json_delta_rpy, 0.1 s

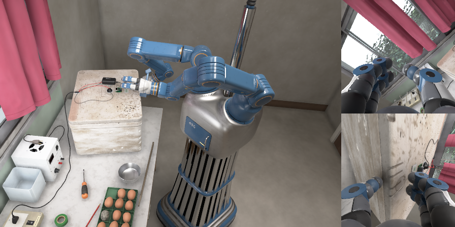R 160 -531 312, 65 -41 -63, 53 -35 77, 45, tips 0 -41 117, 15 27 118, -16 27 118. L 440 -250 628, 70 -71 8, -44 -51 -73, 16, tips 0 20 116, 16 -19 117, -15 -19 117. Camera 1001 630 1357, -53 -54 -65, -75 65 7

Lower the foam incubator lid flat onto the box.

{"right": {"position": {"x": -12.1, "y": 0.0, "z": 2.7}, "grip": 0.37, "thumb": {"thumb_x": 0.0, "thumb_y": 1.8, "thumb_z": 0.0}}}
